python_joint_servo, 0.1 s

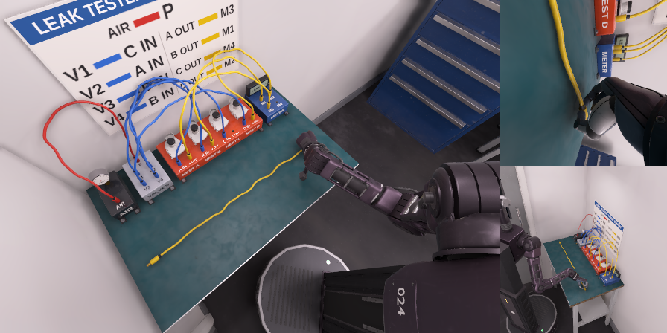R joints -25 12 31 107 -27 -66 15, 194 -506 807, -45 -49 -74, 74 -67 0, 2, tips 15 28 90, 15 49 92, 5 36 56, -8 34 51, -17 32 47. Torso joints 747. Base. Camera 353 -13 1525, 5 -45 -89, -98 -19 4
arm.servo_j([-0.444, 0.211, 0.535, 1.863, -0.475, -1.143, 0.258])
arm.gripper.move(0.002)
arm.move_thumb(0.015, 0.028, 0.090)
arm.move_index(0.015, 0.049, 0.092)
arm.move_middle(0.005, 0.036, 0.056)
arm.move_ring(-0.008, 0.034, 0.051)
arm.move_little(-0.017, 0.032, 0.047)
torso.move(0.747)
base.move(0.000, 0.000, 0.000)

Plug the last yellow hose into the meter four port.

arm.servo_j([-0.414, 0.228, 0.586, 1.958, -0.413, -1.281, 0.207])
arm.gripper.move(0.000)
arm.move_thumb(0.018, 0.050, 0.077)
arm.move_index(0.020, 0.029, 0.077)
arm.move_middle(0.005, 0.036, 0.057)
arm.move_little(-0.016, 0.032, 0.047)
